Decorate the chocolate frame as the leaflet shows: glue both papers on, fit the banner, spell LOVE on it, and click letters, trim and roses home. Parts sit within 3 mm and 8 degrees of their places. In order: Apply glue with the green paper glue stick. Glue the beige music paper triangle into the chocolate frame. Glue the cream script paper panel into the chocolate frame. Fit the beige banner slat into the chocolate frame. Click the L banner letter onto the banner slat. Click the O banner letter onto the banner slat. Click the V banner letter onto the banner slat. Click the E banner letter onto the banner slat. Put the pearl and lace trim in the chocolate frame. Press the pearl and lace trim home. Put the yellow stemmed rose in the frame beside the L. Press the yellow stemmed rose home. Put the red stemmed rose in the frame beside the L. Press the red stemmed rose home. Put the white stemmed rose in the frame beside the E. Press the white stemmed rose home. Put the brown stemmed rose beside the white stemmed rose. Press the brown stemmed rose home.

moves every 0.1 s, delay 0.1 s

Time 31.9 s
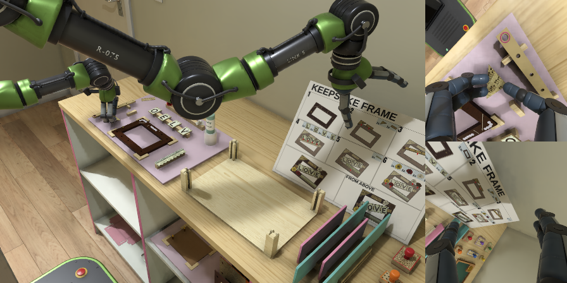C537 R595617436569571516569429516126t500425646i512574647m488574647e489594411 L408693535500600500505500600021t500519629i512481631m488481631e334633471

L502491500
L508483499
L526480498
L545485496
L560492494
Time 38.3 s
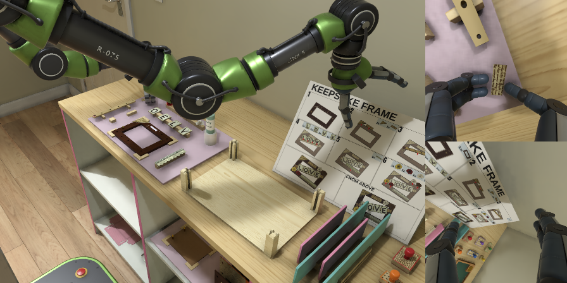C537 R595617436569571516569429516126t500425646i512574647m488574647e489594411 L436695575501600500477500597022t500520629i512482631m488481631e375621504

Lt500496501i500505500m500505500
Lt500496501i500505500m500505500
Lt500495500i500505500m500505500
Lt500495500i500505500m500505500
Lt500495500i500505500m500505500
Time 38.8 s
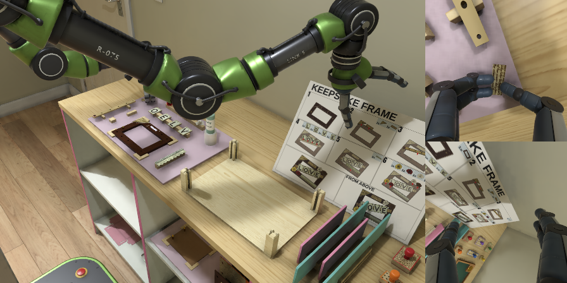C537 R595617436569571516569429516126t500425646i512574647m488574647e489594411 L436695575501600500477500597008t500514629i512489631m488489631e375621504

Lt500501500i500505500m500505500
Lt500501500i500505500m500505500
Lt500498499i500500499m500500499
Lt500494498i500501499m500501499
Li500501499m500501499
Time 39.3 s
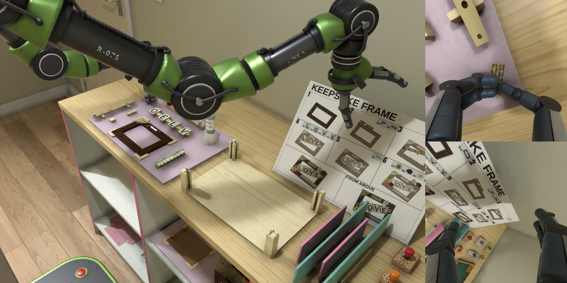C537 R595617436569571516569429516126t500425646i512574647m488574647e489594411 L436696575501600500477500597000t500511629i512494630m488494630e375621504

hold
Lt500497499
Li500501499m500502499
Li500502500
Lm500502500
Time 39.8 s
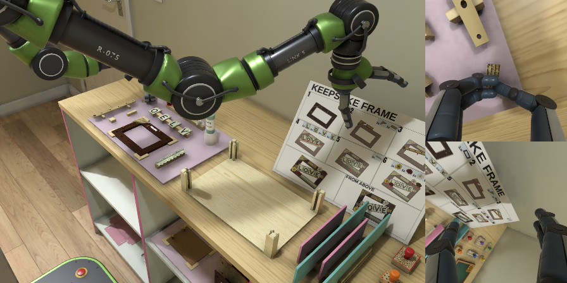C537 R595617436569571516569429516126t500425646i512574647m488574647e489594411 L436696575501600500477500597000t500506628i512496629m488496629e375621504

Lt500499500
Lt500498500
L499499500t500500499i500499500m500499500
L499498500t500508501i500491501m500491501
L499496500t500517501i500482501m500482501
L499495500t500518502i500481501m500481501
L499495499
L499495498
